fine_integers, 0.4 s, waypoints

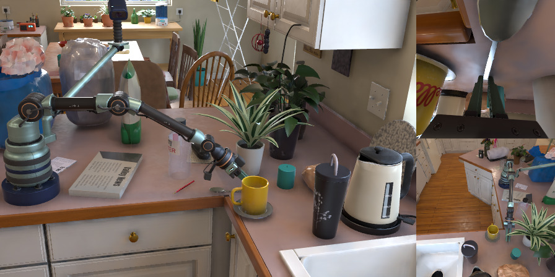R 602 426 15, 58 41 -70, -58 82 0, 11. Camera 1172 -802 743, -49 79 -38, 84 54 2
60194,42613,1450,-7220,22589,2985,1072

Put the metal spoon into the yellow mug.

59826,42270,1380,-7361,22965,2820,809
